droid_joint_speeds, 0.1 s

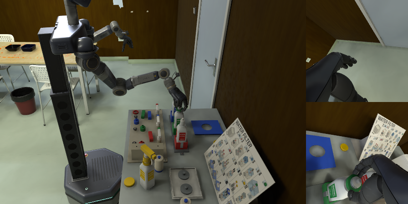R joints -25 42 43 77 -50 -76 36, 589 -305 189, 2 -1 -100, 56 -83 2, 37, tips 15 20 124, 24 71 125, 6 72 125, -10 42 60, -21 40 55. L joints 94 65 -69 107 46 -86 37, 412 500 313, 0 0 -100, -79 -62 0, 96, tips 15 12 123, 21 -106 124, 4 -106 125, -13 -107 122, -28 -104 102. Torso joints 667. Base. Camera 104 -1419 986, 23 82 -53, 96 -27 0

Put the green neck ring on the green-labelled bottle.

[0.00, -0.07, 0.01, -0.06, 0.03, 0.09, 0.07, 0.78, 0.000, 0.000, 0.000, -0.005, 0.014, 0.007, 0.000, 0.000, 0.000, 0.000, 0.000, 0.000, 0.000, 0.000, 0.000, 0.00, 0.00, 0.00, 0.00, 0.00, 0.00, 0.00, 0.00, 0.000, 0.000, 0.000, 0.000, 0.000, 0.000, 0.000, 0.000, 0.000, 0.000, 0.000, 0.000, 0.000, 0.000, 0.000, 0.000, 0.000, 0.000, 0.00]
